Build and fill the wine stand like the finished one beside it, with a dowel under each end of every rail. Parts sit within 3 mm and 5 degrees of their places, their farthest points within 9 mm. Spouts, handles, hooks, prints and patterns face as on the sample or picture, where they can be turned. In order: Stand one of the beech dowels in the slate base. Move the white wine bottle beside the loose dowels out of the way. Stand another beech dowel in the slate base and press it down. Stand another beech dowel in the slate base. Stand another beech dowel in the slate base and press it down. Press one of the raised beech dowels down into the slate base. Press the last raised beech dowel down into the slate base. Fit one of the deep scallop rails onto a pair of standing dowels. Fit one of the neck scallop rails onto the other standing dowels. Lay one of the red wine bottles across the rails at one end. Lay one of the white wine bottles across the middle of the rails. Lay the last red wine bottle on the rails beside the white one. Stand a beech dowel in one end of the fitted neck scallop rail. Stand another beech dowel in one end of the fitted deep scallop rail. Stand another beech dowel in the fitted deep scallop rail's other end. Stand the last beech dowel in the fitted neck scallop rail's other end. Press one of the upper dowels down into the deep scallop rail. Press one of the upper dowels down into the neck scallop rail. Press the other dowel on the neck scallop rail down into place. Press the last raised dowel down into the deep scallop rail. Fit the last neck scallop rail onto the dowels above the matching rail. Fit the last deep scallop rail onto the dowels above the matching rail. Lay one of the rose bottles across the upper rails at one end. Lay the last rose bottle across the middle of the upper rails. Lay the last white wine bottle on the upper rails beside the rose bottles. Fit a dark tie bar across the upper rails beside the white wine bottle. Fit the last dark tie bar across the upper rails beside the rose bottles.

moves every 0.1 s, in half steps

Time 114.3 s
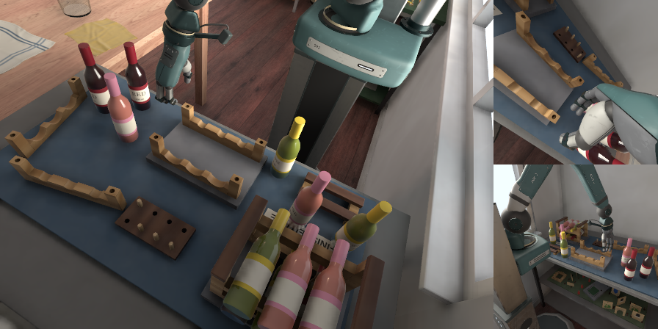C554 R471617385505589545452541423048t515515624i523578626m507578625e530488408

R421448546521458487500
R422448545518456487500
R424450546517454485500
R424450546514454485500
R426454546511456486500
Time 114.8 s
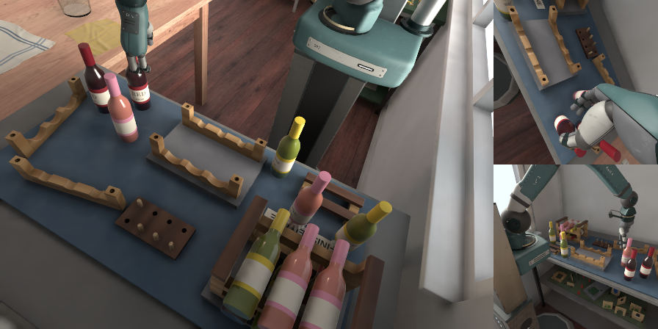C554 R451603397495582558490557418048t515515624i523578626m507578625e523492412

R436460539508460486500
R449472531507466487500
R467488521504472490500
R482500513503482494500
R493504504500490497500
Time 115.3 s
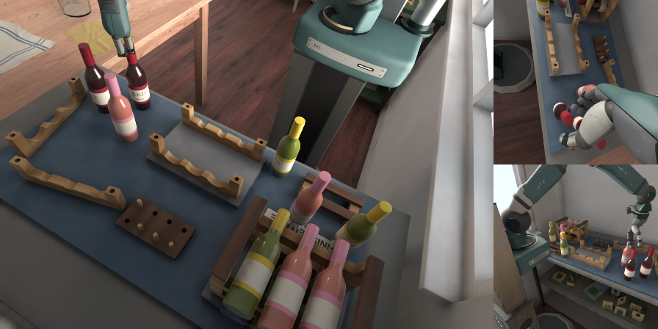C554 R441599404488580559516560422048t515515624i523578626m507578625e516498413

hold
hold
hold
R500512500
R500528500
R500544500
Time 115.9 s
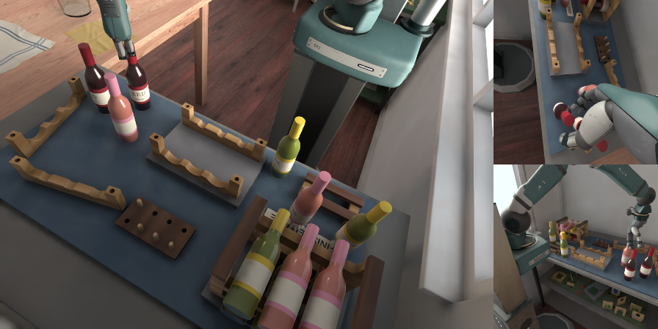C554 R441602403487580559516560422048t515515624i523578626m507578625e515500413

R501550499
R501546499500500500500
R501534499
R500518500
R500506500
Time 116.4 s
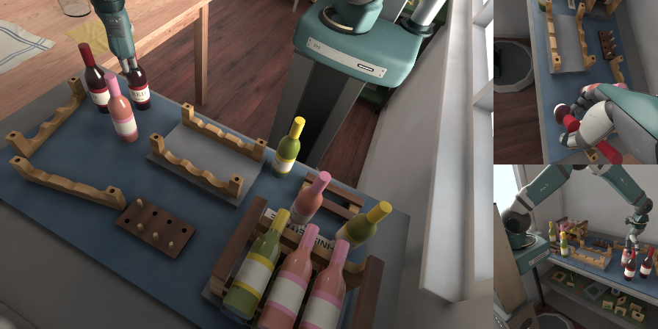C554 R441611403488580559516560422048t515515624i523578626m507578625e512504412

hold
hold
Rt500506500i500495500m500495500
Rt500501500
Ri500495500m500495500
Ri500495500m500495500
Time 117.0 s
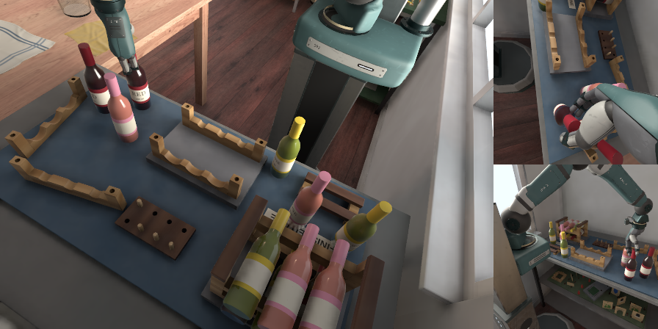C554 R441611403487580559516560422042t515516624i523573626m506573625e512504412

Ri500495500m500495500
Ri500495500m500495500
Ri500494500m500495500
Ri500494500m500495500
Ri500494500m500495500
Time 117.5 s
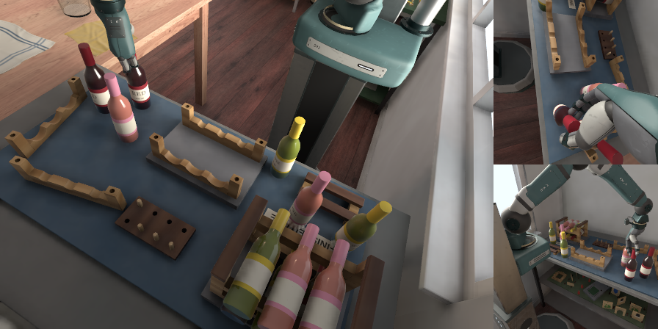C554 R441611403487580559516560422035t515516624i523564626m506566626e512504412

Ri500494500m500494500
Ri500494500m500500499
hold
Rt501511499i500497499m500495498
Rt501518497i499494497m500492497
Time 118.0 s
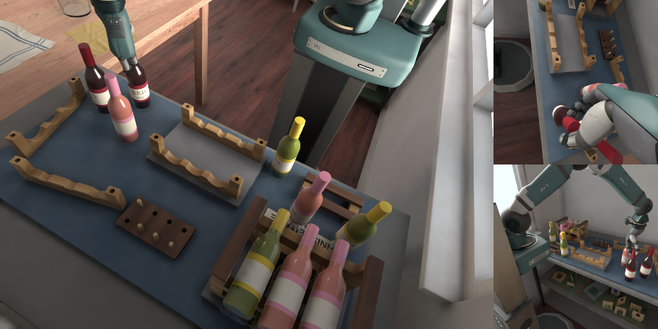C554 R441611403487580559516560422031t515516624i524560626m507564625e512504412

Rt501513499i499496498m500494499
Rt501512498i499495498m499493498
Rt500513498i499494498m499491497
Rt501515497i498492497m499490496
Rt501516497i498492497m500489496
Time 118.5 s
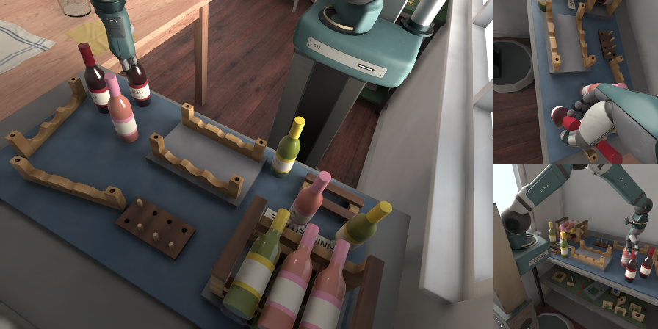C554 R441611403487580559516560422027t516520624i524560625m506564625e512503412

R500494500500502500500t501519496i498490497m500488495
R499480501
R499472501500514503500m499487495
R497470500497532509500t500514497i498488496m499486495
R500476497496550513500t501514497i498488496
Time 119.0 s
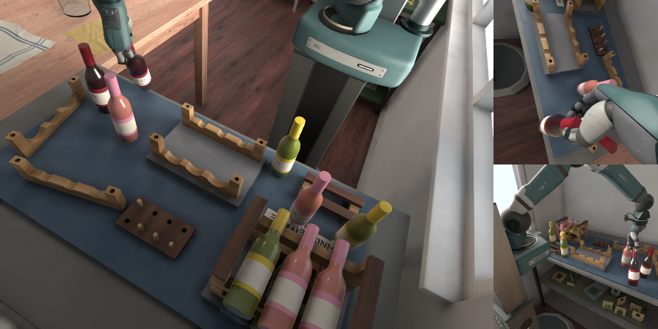C554 R441606403493580559502559420018t515525624i523556625m506559624e513501413

R501480496492562514500
R503484494489570517500t501518496i499491497
R505486491486572517500
R511492488484574518500
R515494487481572518500
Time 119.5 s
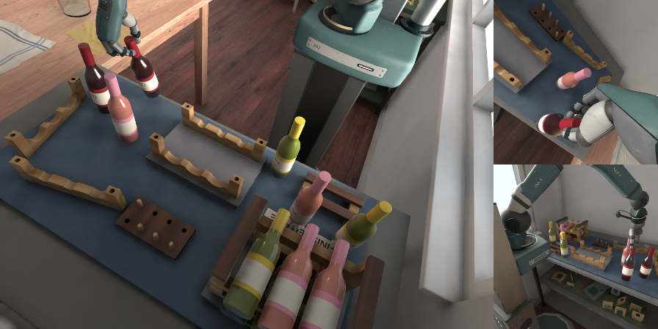C554 R444604400515587546445547431017t516525624i524555625m506559625e519495415

R517498488479572516500
R518500487475572515500
R517504488474568514500
R515504490475560512500
R511506494478548509500
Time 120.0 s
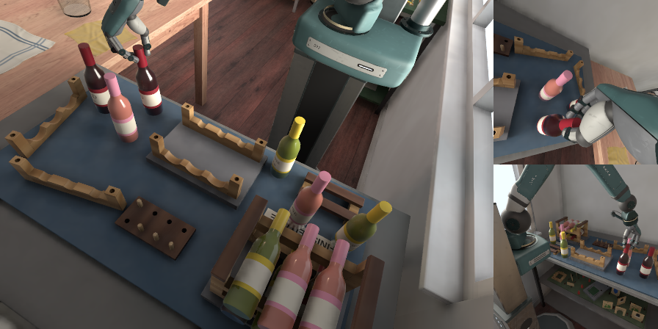C554 R448606396522596515409526466016t516525624i524555625m506558625e526490416

R507510498483536506500
R503514503489522503500t500516495m500489494
R500518503496510502500
R500514500499504501500
hold
